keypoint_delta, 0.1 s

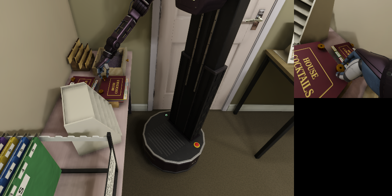R -238 641 820, 13 95 -28, -90 0 -44, 11, tips 13 23 105, 13 55 105, 6 38 52, -9 36 47, -18 35 43. Base. Camera 1466, 2 70 71, 100 -3 0

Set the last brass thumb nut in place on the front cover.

R497503504497495483517495493t502518494i503483494m500500500r500499500l500500500 B500500500
